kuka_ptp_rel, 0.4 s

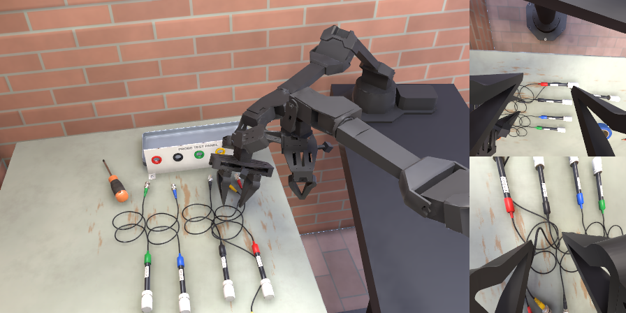R joints 48 49 49 7 52 116, 487 36 94, 26 43 -87, 89 24 39, 40. L joints 52 21 69 2 90 52, 338 102 213, -3 -1 -100, 0 100 -1, 66. Camera 418 807 868, 6 -77 -64, -100 -5 -3

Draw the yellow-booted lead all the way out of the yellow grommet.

R: PTP_REL {A1 -1.68, A2 -4.29, A3 2.57, A4 0.82, A5 2.00, A6 -1.57}
R: GRIP(39.8)
